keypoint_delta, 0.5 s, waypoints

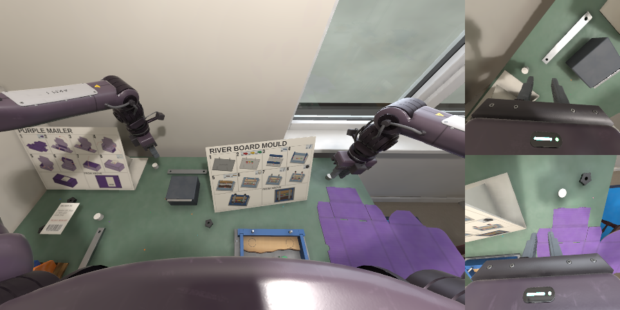R 408 523 306, 0 100 0, 100 0 -1, 22. L -339 521 420, 0 100 0, 62 0 -79, 37. Base. Head 0 52. Camera 690, 0 79 61, 100 0 0

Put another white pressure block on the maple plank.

R500500500 L432568532490500494511499507 B500500500
